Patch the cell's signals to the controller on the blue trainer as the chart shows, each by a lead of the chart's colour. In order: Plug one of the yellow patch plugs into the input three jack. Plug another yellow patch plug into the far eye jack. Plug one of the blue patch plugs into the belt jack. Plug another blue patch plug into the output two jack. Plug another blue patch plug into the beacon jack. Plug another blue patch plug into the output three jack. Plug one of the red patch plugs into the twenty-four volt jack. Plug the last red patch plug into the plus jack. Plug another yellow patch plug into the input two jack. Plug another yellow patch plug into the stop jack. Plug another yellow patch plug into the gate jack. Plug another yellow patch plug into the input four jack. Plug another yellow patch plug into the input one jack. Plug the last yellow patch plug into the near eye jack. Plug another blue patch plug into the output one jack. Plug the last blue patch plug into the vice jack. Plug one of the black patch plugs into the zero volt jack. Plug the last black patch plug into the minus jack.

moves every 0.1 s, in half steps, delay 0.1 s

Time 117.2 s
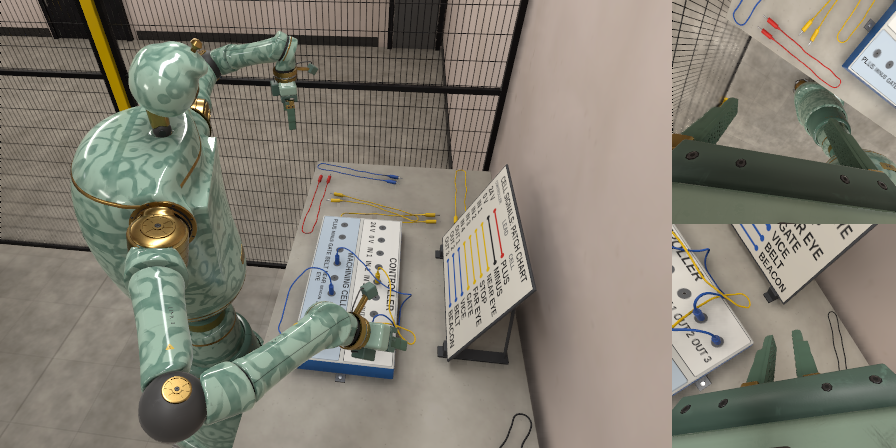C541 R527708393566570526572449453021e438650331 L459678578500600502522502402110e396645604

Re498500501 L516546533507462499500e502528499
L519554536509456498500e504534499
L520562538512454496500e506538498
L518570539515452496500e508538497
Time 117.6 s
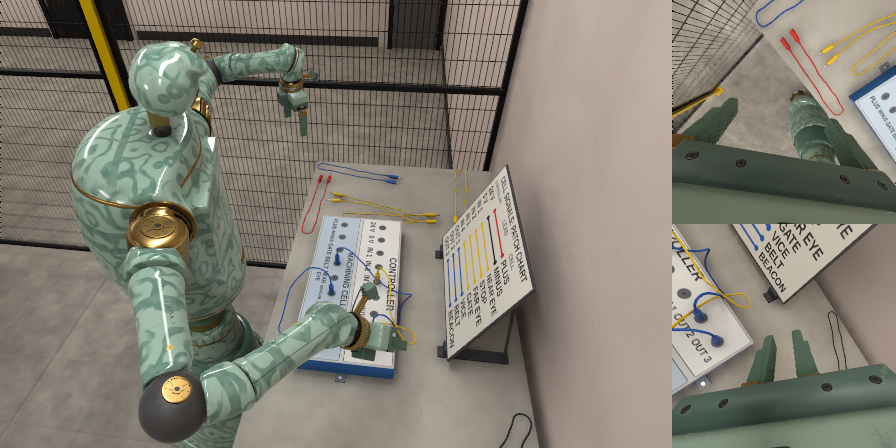C541 R527708393566570526572449453021e438650331 L463689585499600507550507413110e397650604

L520574538518450496500e510538497
L522578534519452495500e521540494
L524580530522454493500e522542493
L526578526525458490500e527538492
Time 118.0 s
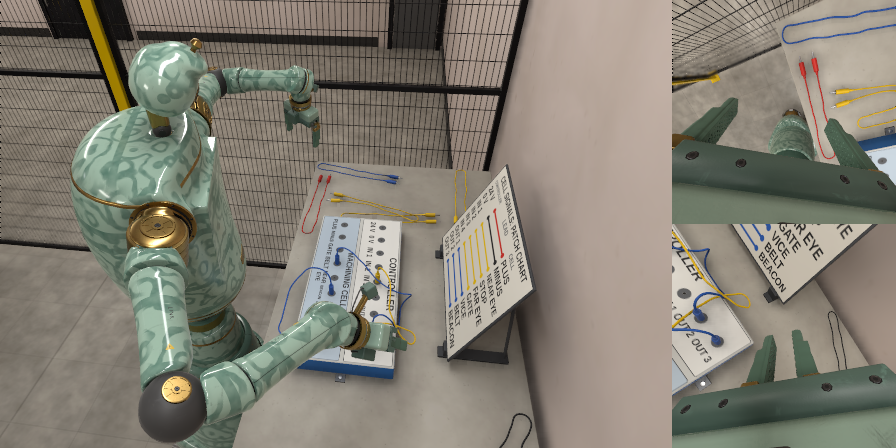C541 R527708393566570526572449453021e438650331 L468708593497598521579516441110e400660602

L526574523527462489500e527534492
L528568519527468486500e531530491
L531562516528472483500e531526491
L533554512529478482500e531522491
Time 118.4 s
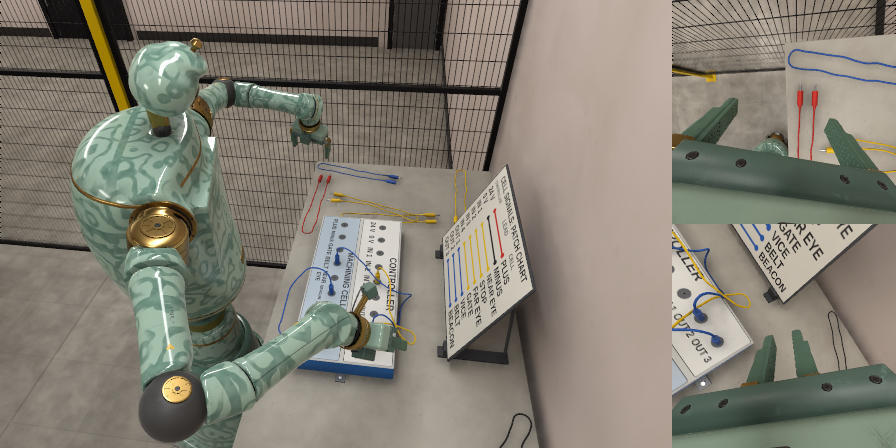C541 R527708393566570526572449453021e438650331 L473721597497593537592518464110e405666601

L532544508528484480500e531518491
L532536505527488479500e529512492
L531528504522492480500e528512490
L530520502521496481500e527508492
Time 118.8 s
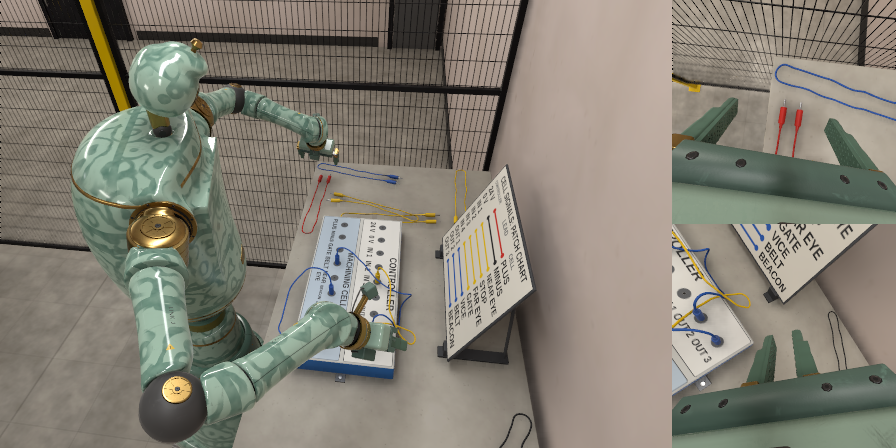C541 R527708393566570526572449453021e438650331 L480730599503584555597510478110e412670599

L527514502518498484500e522506493
L523510500514500486500e519502495
L516506500511500488500e512504496
L510504500507500492500e508504497
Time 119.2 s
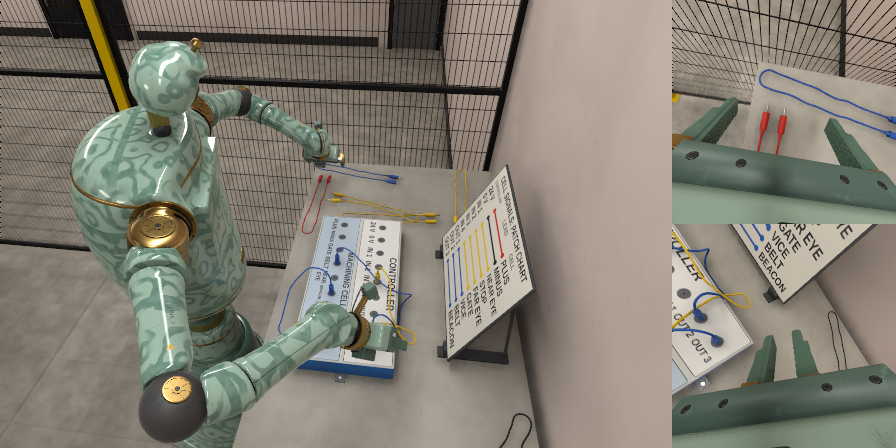C541 R527708393566570526572449453021e438650331 L485734599511576565598502481110e417672597

Le504500499
hold
hold
L500498500
hold
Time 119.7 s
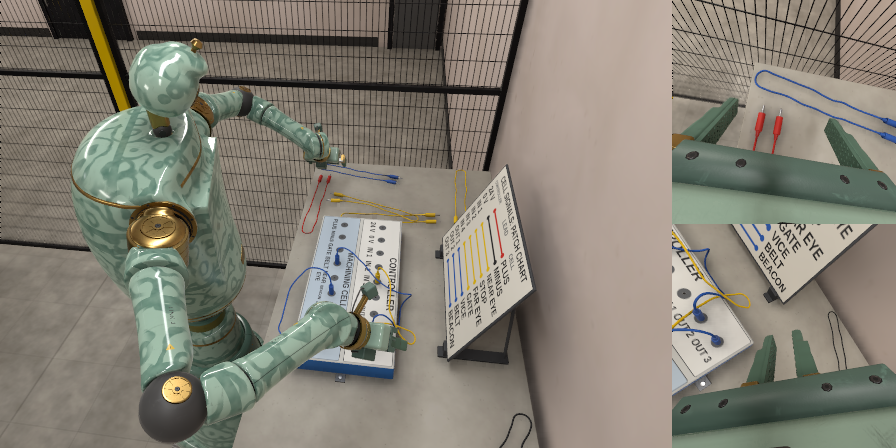C541 R527708393566570526572449453021e438650331 L486734599513574566598500481110e418672597

L500498500500500500460
L500498500500500500460
L500500500500500500460
L500500500500500500460
L499500498500500500460
